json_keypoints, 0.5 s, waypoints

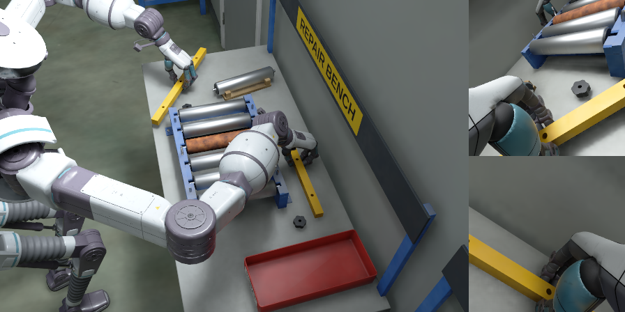R 862 -397 20, 0 0 -100, 95 -31 0, 20, tips 21 36 153, 34 76 154, 9 76 154. L 700 141 43, 0 0 -100, -61 80 0, 19, tips 22 -37 153, 34 -77 155, 10 -77 154. Base. Camera 179 -1118 1224, 33 55 -77, 85 -52 -1
{"right": {"points": [862.2, -397.3, 140.0, 843.1, -390.9, 20.1, 880.7, -403.1, 20.0], "thumb": [21.3, 36.3, 152.9], "index": [33.9, 76.3, 154.1], "middle": [9.4, 76.3, 154.4]}, "left": {"points": [700.2, 141.5, 162.6, 687.7, 157.0, 42.7, 711.7, 125.6, 42.6], "thumb": [22.3, -37.0, 153.0], "index": [33.5, -76.8, 154.5], "middle": [10.0, -76.9, 153.9]}, "base": [0.0, 0.0, 0.000]}

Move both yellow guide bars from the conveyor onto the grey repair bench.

{"right": {"points": [861.3, -397.1, 138.2, 849.6, -393.1, 18.2, 873.1, -400.7, 18.2], "thumb": [25.3, 72.0, 139.1], "index": [31.5, 60.5, 148.3], "middle": [7.8, 58.4, 146.2]}, "left": {"points": [698.7, 140.5, 137.8, 690.9, 150.3, 17.8, 706.1, 130.4, 17.8], "thumb": [26.8, -72.0, 139.5], "index": [30.5, -57.4, 146.9], "middle": [7.9, -61.1, 147.3]}}
